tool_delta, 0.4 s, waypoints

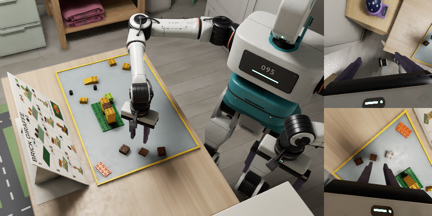R -20 1110 761, 0 100 1, -93 0 36, 42. L 370 909 482, 0 100 0, -81 0 58, 128. Base. Camera 1193, 5 77 63, 100 -6 0

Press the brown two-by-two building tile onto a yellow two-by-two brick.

R513475526501500512500 L500500500 B500500500
